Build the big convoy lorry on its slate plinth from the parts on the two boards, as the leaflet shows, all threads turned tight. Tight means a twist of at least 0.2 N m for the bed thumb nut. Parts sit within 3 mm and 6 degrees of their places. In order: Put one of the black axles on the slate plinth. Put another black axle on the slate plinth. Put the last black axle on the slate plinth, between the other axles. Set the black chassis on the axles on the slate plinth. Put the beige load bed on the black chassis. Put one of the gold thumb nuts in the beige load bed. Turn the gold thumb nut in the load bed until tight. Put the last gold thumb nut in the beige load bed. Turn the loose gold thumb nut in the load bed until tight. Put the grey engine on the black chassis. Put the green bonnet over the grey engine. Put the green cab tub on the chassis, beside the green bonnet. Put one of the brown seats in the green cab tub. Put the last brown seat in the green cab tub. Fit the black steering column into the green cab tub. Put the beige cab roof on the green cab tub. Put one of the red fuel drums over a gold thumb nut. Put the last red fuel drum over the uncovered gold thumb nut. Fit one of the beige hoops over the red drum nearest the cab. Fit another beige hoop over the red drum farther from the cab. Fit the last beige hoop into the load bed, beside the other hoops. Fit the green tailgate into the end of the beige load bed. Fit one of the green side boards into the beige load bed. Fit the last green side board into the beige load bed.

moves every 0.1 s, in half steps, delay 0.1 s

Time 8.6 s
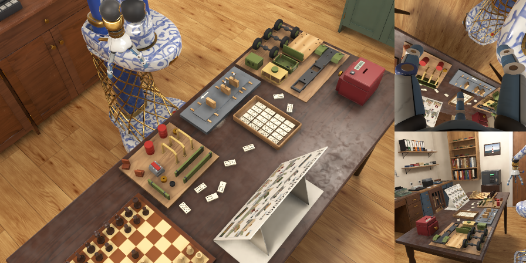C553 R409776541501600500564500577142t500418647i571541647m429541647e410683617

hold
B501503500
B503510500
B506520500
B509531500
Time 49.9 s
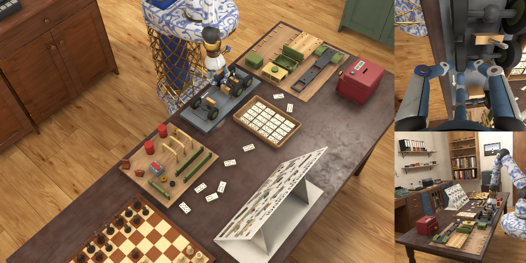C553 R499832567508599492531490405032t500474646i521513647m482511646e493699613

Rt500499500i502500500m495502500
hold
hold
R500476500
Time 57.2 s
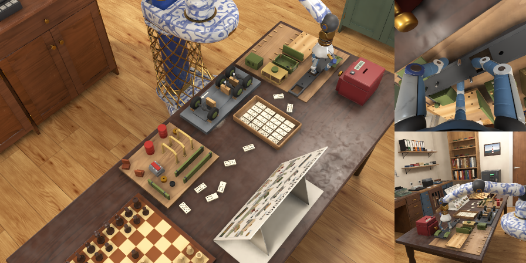C553 R617838590501600500402501519052t500466646i528516646m470518646e559746640

R441414477501458501500
R410448466501428501500e460420497
R387472457501410501500
R376482454501406501500
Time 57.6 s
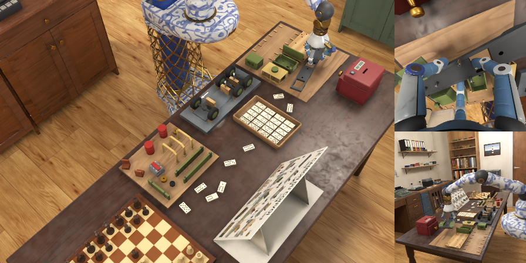C553 R602821585501600501401501483052t500466646i528516646m469518646e550725639

R373486451501406501500i488493496m514487494
R373488452500406503500
R373488451500406503500
R371486453501408501500
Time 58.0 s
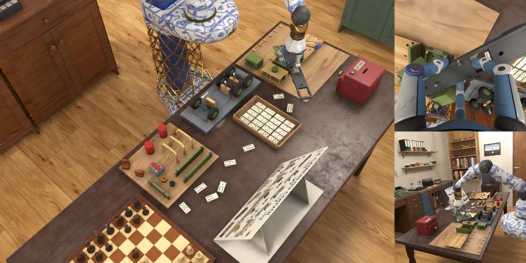C553 R576818574500600500434500424052t500466646i527516646m469518646e536712631

R373486451501408501500
R374488453501406501500
R374490453501406501500
R374490453501408501500
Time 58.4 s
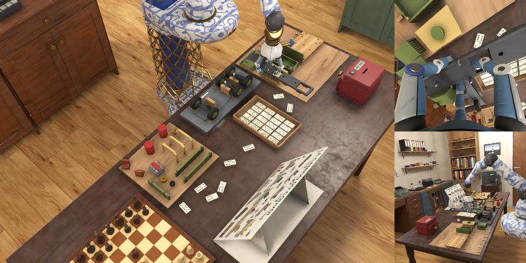C553 R550816564500600500497500400052t500466646i527516646m469517646e520704622

R374492453501408501500
R376494451500408500500
R376498451500408500500
R377498453501408501500i490492496m515487494
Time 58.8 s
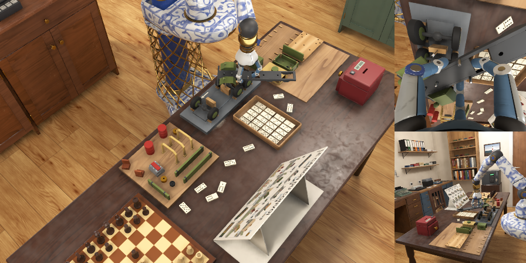C553 R523815554500600500560500420052t500466646i527516646m469517646e504701614

R380502456501410501500
R391508459500416500500
R419520470500440500500
R452528483500464500500
